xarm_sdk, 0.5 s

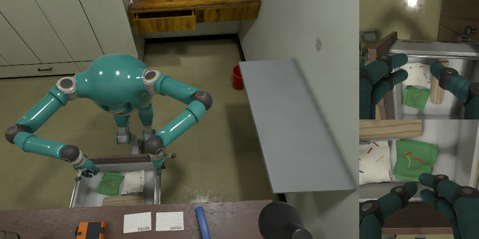R 512 -118 811, 8 1 -100, 0 -100 -1, 2, tips 0 -11 145, 12 8 147, -12 8 147. L 516 249 875, 1 -1 -100, 100 -3 1, 28, tips 0 23 145, 12 -22 146, -12 -22 147. Base. Camera 858 371 1840, -53 -1 -85, 5 100 -5
right.set_servo_cartesian([511.9, -118.2, 811.4, -179.6, -4.4, 0.0])
right.set_gripper_position(12)
right.move_thumb(0.0, -10.7, 145.4)
right.move_index(11.5, 7.9, 147.2)
right.move_middle(-11.5, 8.3, 147.0)
left.set_servo_cartesian([516.3, 248.5, 875.4, 179.6, 0.8, 88.3])
left.set_gripper_position(187)
left.move_thumb(0.0, 22.8, 145.3)
left.move_index(11.5, -22.1, 146.5)
left.move_middle(-11.5, -21.8, 146.5)
base.move(0.0, 0.0, 0.0)

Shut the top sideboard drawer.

right.set_servo_cartesian([470.7, -103.6, 824.5, -180.3, -8.0, 1.3])
right.set_gripper_position(0)
right.move_thumb(0.0, 3.8, 140.0)
right.move_index(11.5, -5.0, 142.4)
right.move_middle(-11.5, -4.5, 142.5)
left.set_servo_cartesian([516.3, 248.3, 875.7, 179.6, 0.8, 88.3])
left.set_gripper_position(189)
left.move_thumb(0.0, 22.7, 145.3)
left.move_index(11.5, -22.9, 146.5)
left.move_middle(-11.5, -21.7, 146.6)
base.move(0.2, 0.2, 0.0)
